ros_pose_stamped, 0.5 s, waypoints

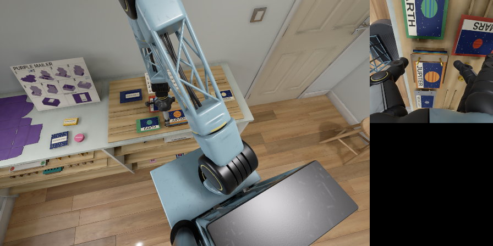R 543 41 77, 0 0 -100, 97 -26 0, 114, tips 0 -70 176, 30 124 158, 0 68 178, -30 119 162. Camera -1 175 940, 44 -21 -87, -44 -90 0
pose: {position: {x: 0.5432, y: 0.0406, z: 0.0768}, orientation: {x: 0.792, y: 0.610, z: 0.001, w: 0.001}}
gripper: {position: 0.1142}
thumb: {thumb_x: 0.0000, thumb_y: -0.0699, thumb_z: 0.1759}
index: {index_x: 0.0303, index_y: 0.1237, index_z: 0.1579}
middle: {middle_x: 0.0000, middle_y: 0.0676, middle_z: 0.1781}
ring: {ring_x: -0.0303, ring_y: 0.1191, ring_z: 0.1619}

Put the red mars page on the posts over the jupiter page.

pose: {position: {x: 0.5549, y: 0.0577, z: 0.0744}, orientation: {x: 0.870, y: 0.494, z: -0.003, w: 0.006}}
gripper: {position: 0.0893}
thumb: {thumb_x: 0.0000, thumb_y: -0.0574, thumb_z: 0.1758}
index: {index_x: 0.0303, index_y: 0.1246, index_z: 0.1575}
middle: {middle_x: 0.0000, middle_y: 0.0538, middle_z: 0.1780}
ring: {ring_x: -0.0303, ring_y: 0.1246, ring_z: 0.1565}
